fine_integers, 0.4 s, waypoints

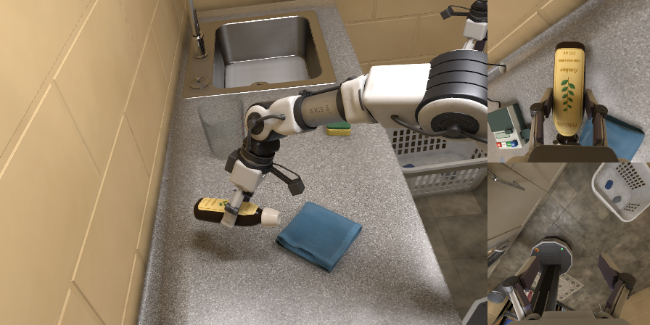R 563 -252 97, 0 0 -100, 0 -100 0, 96. L 674 572 128, 15 41 -90, 35 -87 -34, 51. Camera 215 907 803, 56 -46 -69, -71 -69 -11
56292,-25215,9743,31415,-32,-46,9600,67422,57150,12784,-26906,-4464,-3057,5111

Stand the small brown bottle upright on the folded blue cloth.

56291,-25224,9744,31406,-34,-35,9600,64621,53957,15225,-25560,1662,-931,3578
